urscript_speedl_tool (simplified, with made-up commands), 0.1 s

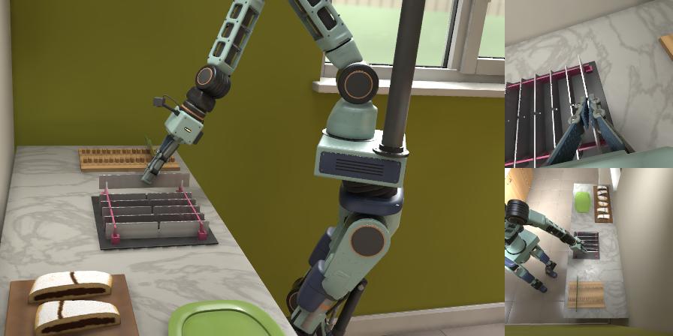R -215 497 1469, -50 85 -17, -31 1 95, 2. Camera 567, 2 30 95, 100 -8 0

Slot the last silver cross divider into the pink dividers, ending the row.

speedl(in_tool([-0.017, 0.000, 0.037, 0.00, 0.00, 0.00]), a=5)
rq_move(255)
